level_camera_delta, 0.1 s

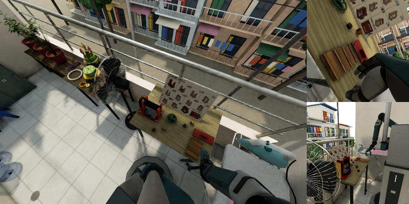R 330 804 -3, 22 94 -27, 36 17 91, 43, tips 15 18 125, 21 76 125, 4 76 125. Base. Head 125 61. Camera 895, 0 87 49, 100 0 0

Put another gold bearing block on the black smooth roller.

R500500500t500500500i500500500m500501500 B499500512 E500500
